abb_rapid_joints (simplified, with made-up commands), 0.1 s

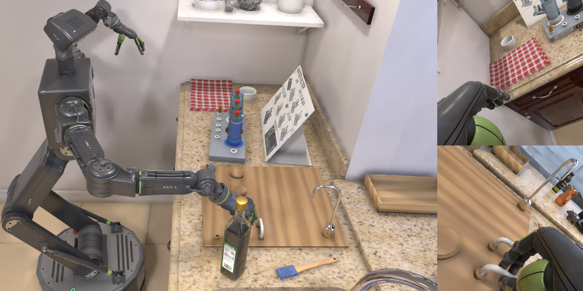R joints 83 76 -87 73 82 -41 11, 560 -564 55, 14 -2 -99, 98 -17 14, 5, tips 15 38 125, 24 57 126, 6 58 125, -10 40 60, -21 40 55. L joints 113 107 -62 131 103 -98 26, 259 403 251, 0 -1 -100, -100 0 0, 96, tips 15 12 123, 21 -106 124, 4 -106 125, -13 -107 122, -28 -104 102. Torso joints 421. Base. Camera 203 -1473 1022, 22 79 -57, 97 -22 7
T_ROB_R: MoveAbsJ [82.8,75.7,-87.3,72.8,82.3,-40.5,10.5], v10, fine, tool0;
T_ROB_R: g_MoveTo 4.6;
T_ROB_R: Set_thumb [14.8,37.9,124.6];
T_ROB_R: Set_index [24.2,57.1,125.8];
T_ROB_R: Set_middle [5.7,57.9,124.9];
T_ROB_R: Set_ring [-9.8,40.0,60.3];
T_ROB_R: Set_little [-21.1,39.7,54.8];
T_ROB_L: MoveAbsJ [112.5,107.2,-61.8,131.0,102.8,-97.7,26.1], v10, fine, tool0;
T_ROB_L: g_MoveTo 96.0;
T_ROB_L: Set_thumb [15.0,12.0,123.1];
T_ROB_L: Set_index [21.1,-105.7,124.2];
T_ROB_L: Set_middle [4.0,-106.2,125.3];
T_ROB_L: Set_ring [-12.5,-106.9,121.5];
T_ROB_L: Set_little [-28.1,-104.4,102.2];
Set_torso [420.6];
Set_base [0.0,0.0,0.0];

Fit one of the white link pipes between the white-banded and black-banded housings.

T_ROB_R: MoveAbsJ [82.7,75.5,-87.4,72.7,82.1,-40.4,10.7], v10, fine, tool0;
T_ROB_R: g_MoveTo 0.0;
T_ROB_R: Set_thumb [16.9,56.9,117.5];
T_ROB_R: Set_index [21.9,46.5,122.0];
T_ROB_R: Set_middle [5.3,50.6,121.6];
T_ROB_R: Set_ring [-9.9,40.6,57.6];
T_ROB_R: Set_little [-20.9,40.0,53.7];
